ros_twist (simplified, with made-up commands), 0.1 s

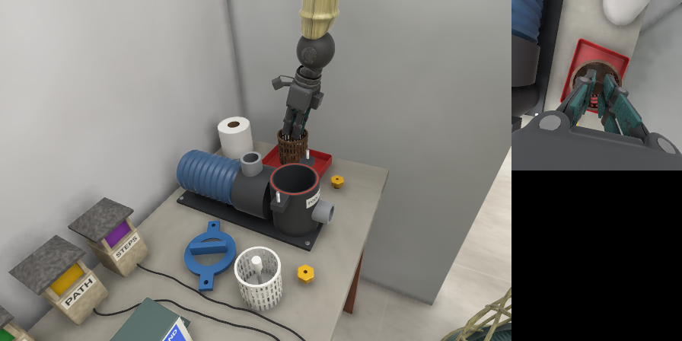R 477 -658 148, 19 -20 -96, -73 -68 0, 16. Base. Camera 737 41 596, -15 -77 -62, -96 27 -11

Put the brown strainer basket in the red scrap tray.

twist: {linear: {x: -0.002, y: -0.004, z: -0.079}, angular: {x: 0.00, y: 0.00, z: 0.00}}
gripper: {position: 0.011}
cmd_vel: {linear: {x: 0.000, y: 0.000}, angular: {z: 0.00}}
